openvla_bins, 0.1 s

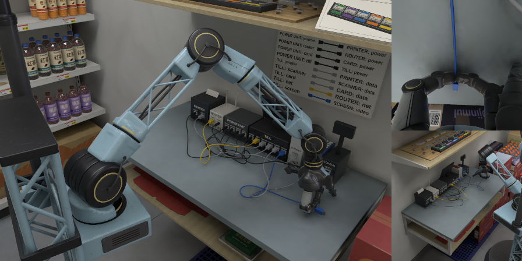R 423 281 1245, 13 91 39, 65 -37 66, 0, tips 0 -14 157, 30 121 161, 0 7 159, -30 117 163. Base. Camera 851, 2 -87 -49

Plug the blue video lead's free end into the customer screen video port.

128 124 126 128 128 128 0 128 128 128 128 128 127 128 128 128 128 126 129 128 128 128
